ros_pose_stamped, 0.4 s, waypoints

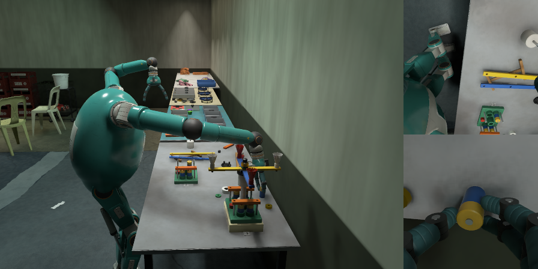R 583 -558 845, 11 -21 -97, 32 93 -17, 21, tips 0 -20 146, 12 18 147, -12 17 147. L 316 347 1133, 1 -20 -98, 97 -25 6, 126, tips 0 75 145, 12 -74 147, -12 -74 147. Base. Camera -191 -1666 1506, 37 88 -29, 92 -38 1
right_pose: {position: {x: 0.5828, y: -0.5581, z: 0.8454}, orientation: {x: 0.155, y: 0.980, z: -0.096, w: 0.072}}
right_gripper: {position: 0.0207}
right_thumb: {thumb_x: 0.0000, thumb_y: -0.0204, thumb_z: 0.1462}
right_index: {index_x: 0.0115, index_y: 0.0179, index_z: 0.1475}
right_middle: {middle_x: -0.0115, middle_y: 0.0168, middle_z: 0.1472}
left_pose: {position: {x: 0.3158, y: 0.3470, z: 1.1329}, orientation: {x: 0.789, y: 0.606, z: -0.058, w: 0.082}}
left_gripper: {position: 0.1261}
left_thumb: {thumb_x: 0.0000, thumb_y: 0.0751, thumb_z: 0.1454}
left_index: {index_x: 0.0115, index_y: -0.0741, index_z: 0.1465}
left_middle: {middle_x: -0.0115, middle_y: -0.0741, middle_z: 0.1465}
base: {forward: 0.0000, left: 0.0000, turn_left: 0.000}

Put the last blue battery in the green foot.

right_pose: {position: {x: 0.5799, y: -0.5551, z: 0.8564}, orientation: {x: 0.155, y: 0.980, z: -0.096, w: 0.072}}
right_gripper: {position: 0.0016}
right_thumb: {thumb_x: 0.0000, thumb_y: 0.0033, thumb_z: 0.1354}
right_index: {index_x: 0.0115, index_y: 0.0013, index_z: 0.1404}
right_middle: {middle_x: -0.0115, middle_y: 0.0015, middle_z: 0.1405}
base: {forward: -0.0001, left: -0.0001, turn_left: 0.000}
